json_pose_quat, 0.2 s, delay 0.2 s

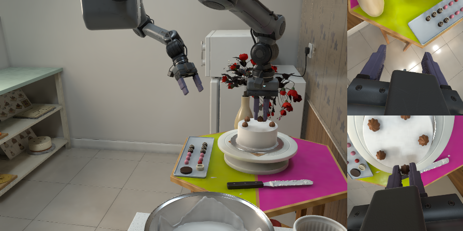R 480 -271 188, 0 0 -100, 97 -26 0, 18. L 299 110 183, 32 -53 -78, -85 -52 0, 70. Base. Camera 150 -1261 553, 4 94 -33, 100 -5 -3
{"right": {"position": [0.480, -0.271, 0.188], "rotation": [0.001, -0.793, -0.609, 0.001], "gripper": 0.018}, "left": {"position": [0.299, 0.110, 0.183], "rotation": [0.160, 0.824, -0.463, 0.286], "gripper": 0.070}, "base": [0.000, 0.000, 0.000]}

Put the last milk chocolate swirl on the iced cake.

{"right": {"position": [0.482, -0.272, 0.157], "rotation": [-0.001, -0.794, -0.608, 0.000], "gripper": 0.016}}
